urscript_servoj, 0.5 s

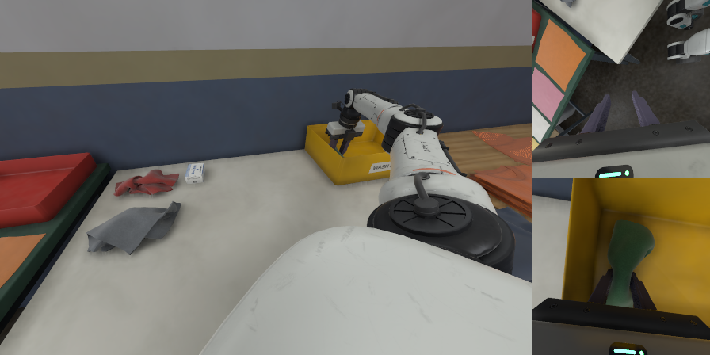R joints 66 89 -67 34 93 -78 -11, 272 -842 27, 15 -14 -98, -69 -72 0, 39. L joints 132 73 -99 124 108 -95 -37, 386 294 221, 30 -9 -95, -96 -3 -29, 50. Torso joints 284. Base. Head -57 36. Camera 117 -74 449, 44 -68 -58, -84 -54 0
servoj([1.1509, 1.5463, -1.1643, 0.5970, 1.6154, -1.3559, -0.1936]) # right
rq_move(176) # right
servoj([2.3072, 1.2819, -1.7203, 2.1570, 1.8772, -1.6574, -0.6453]) # left
rq_move(155) # left
set_torso([0.284])
set_base([0.000, 0.000, 0.0000])
set_head([-0.9996, 0.6209])

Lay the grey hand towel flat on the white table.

servoj([1.1603, 1.5459, -1.1560, 0.5956, 1.6010, -1.3656, -0.1951]) # right
rq_move(128) # right
set_base([0.000, 0.000, 0.0003])
